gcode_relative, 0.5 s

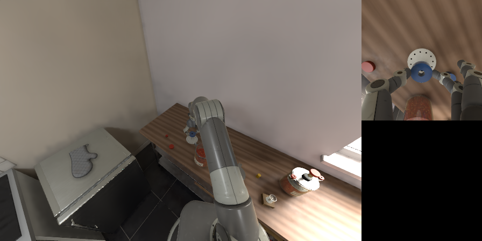R 698 189 87, 0 0 -100, 47 -88 0, 49, tips 0 -38 176, 30 95 176, 0 34 178, -30 96 176. Base. Camera 21 171 883, 71 13 -69, 18 -98 0

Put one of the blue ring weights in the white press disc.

G91 G1 X-0.1 Y-2.6 Z-13.2 A0.0 B0.0 C0.0 S33.9
